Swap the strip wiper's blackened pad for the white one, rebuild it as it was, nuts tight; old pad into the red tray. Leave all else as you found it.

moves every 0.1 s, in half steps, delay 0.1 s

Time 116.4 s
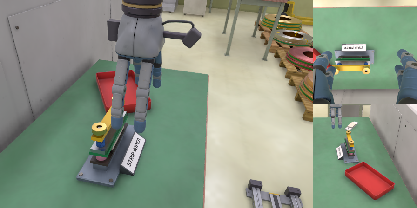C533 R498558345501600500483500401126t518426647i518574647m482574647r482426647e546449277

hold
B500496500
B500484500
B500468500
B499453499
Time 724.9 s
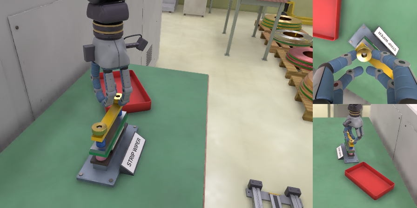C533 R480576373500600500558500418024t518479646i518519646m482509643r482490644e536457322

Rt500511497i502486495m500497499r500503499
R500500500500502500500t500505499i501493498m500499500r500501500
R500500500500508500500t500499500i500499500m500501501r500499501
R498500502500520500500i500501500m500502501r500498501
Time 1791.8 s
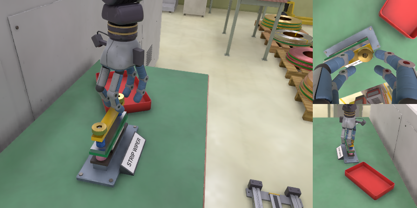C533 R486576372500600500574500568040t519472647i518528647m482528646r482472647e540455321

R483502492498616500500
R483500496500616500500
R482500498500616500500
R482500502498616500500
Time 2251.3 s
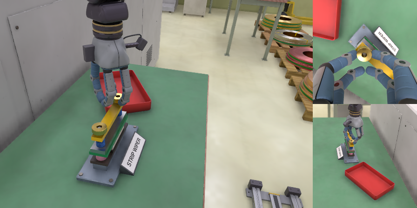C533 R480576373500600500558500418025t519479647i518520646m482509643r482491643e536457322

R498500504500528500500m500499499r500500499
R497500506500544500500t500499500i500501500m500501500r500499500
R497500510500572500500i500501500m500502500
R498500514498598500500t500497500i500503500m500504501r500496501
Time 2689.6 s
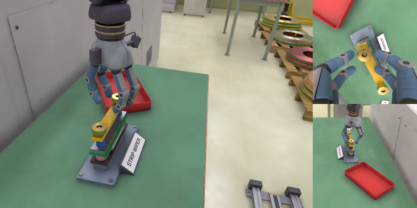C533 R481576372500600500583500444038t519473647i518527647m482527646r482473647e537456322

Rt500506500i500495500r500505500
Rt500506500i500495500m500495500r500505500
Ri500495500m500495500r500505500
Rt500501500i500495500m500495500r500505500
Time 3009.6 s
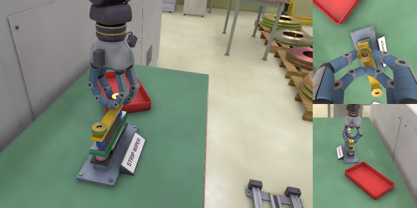C533 R482576372500600500595501468024t520480647i518520646m482507642r482493642e538456321

R516500500502388500500t499508497i500488496m500503501r500497501
R517500504502382500500t499507498i500489497m500504502r500496502
R515498506502380500500t499504498i500493498m500507502r500493502
R513498511500380500500t499505499i500491498m500504502r500496502
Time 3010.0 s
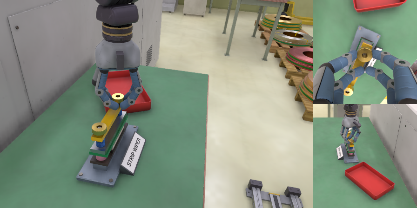C533 R485576372500600500590500544025t519480647i518521647m482510643r482490644e539455321

R512500513500382500500i500492498m500503501r500497501
R508500517500382500500t500507498i500487496m500498499r500502499
R506500517502380500500m500497499r500503499
R502500518502380502500t500504498i500492497m500501500r500499500
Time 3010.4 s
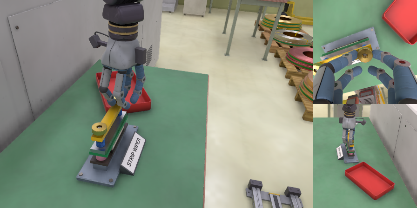C533 R487576375500600500529500596025t519480647i518521647m482513644r482487644e540455322

R500500516500382500500i500493498m500503501r500497501
R498500516500382500500i500493498m500503501r500497501
R492500515500380500500i500492498
R489500513502380500500t499506499i500490497m500498500r500502500
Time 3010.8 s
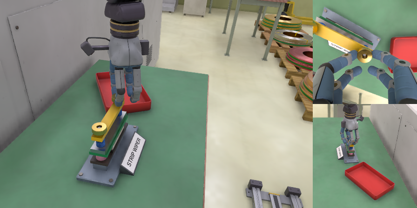C533 R487576378500600500449500586025t519480646i518521647m482514645r482486645e539456324

R487500512502382500500m500499500r500501500
R485500508502382500500
R483500506500382500500t500507498i500489497m500498499r500502499
R482500500500380500500t500505498i500492498m500501500r500499500
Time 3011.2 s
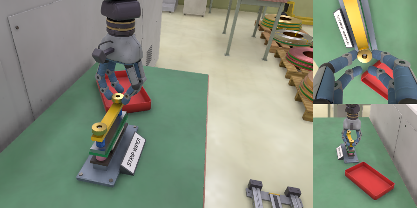C533 R484576380500600500402500521025t519480647i518521647m482513645r482487645e537458326

R482500498500380502500
R483500494502382502500t499506498m500501500r500499500
R485500490502382500500t499505499i500494498m500502501r500498501
R485498490502382500500t499507498i500492497m500499500r500501500
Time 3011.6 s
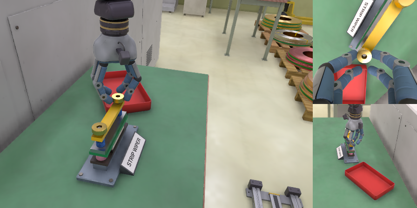C533 R481576379500600500413500451025t519479647i518520647m482513644r482486645e536458326

R490500485500382500500t500506498i500493497m500501500r500499500
R492498483500382502500t500507498m500499500r500501500
R496500482500380500500t500506498i500494498m500501500r500499500
R500500482502380500500t499507498i500493498m500499500r500501500
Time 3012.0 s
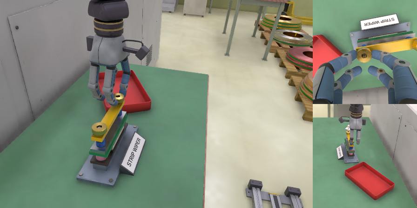C533 R479576376500600500487500401025t519479647i518520646m482514645r482486645e535458324

R502500484502394500500t499508497i500491497m500498499r500502499
R505498487500416502500t499507498i500492498m500499500r500501500
R503500492500446500500i500491497m500499499r500501499
R502500496500474500500i500492498
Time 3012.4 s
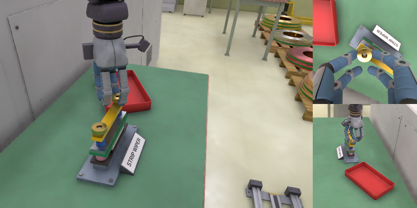C533 R479576373500600500553500415025t519479647i518520646m482513644r482487645e536457322

hold
Ri500491498
Rt500509497i500489497m500498500r500502500
R500500500500504500500t500504499i500495499m500499500r500501500
R500500500500508500500t500499500i500501500m500501500r500499500
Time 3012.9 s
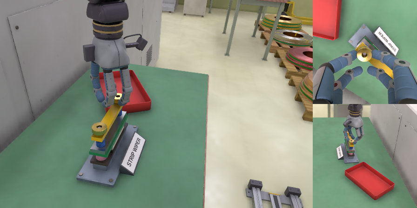C533 R480576373500600500558500418024t519479647i518520647m482512644r482488644e536457322

R498500502500520500500
R496500504500534500500i500501500m500502500r500498500
R497500508500560500500t500499500i500501500m500502500r500498500
R498500514498588500500i500501500m500502500r500498500
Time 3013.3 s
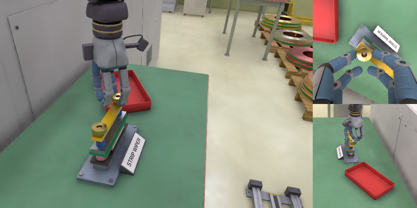C533 R479576374500600500542500409028t519478647i518522647m482513644r482487644e536457323

R500500516498608500500t500495500i500505500m500506501r500494501
R502502518498614500500t500494500i500507500m500511502r500489502
R504500516500616500500t500496499i500505500m500512502r500489502
R508502517500618498500m500509502r500491502
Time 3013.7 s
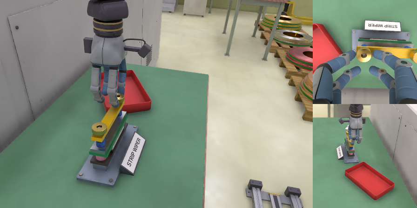C533 R479576377500600500470500405038t519472647i518526647m482520645r482480645e535458325

R512500515500618498500m500505501
R514500513498616500500m500503501
R515498506498616500500r500498500
R517500504498616500500
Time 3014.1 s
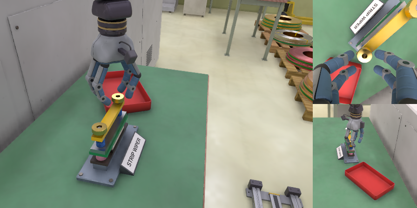C533 R481576380500600500410500457040t519472646i518528647m482527646r482473647e536458326

R518502502500616500500
R518500498500616500500
R515500494500616500500
R515500492498616500500
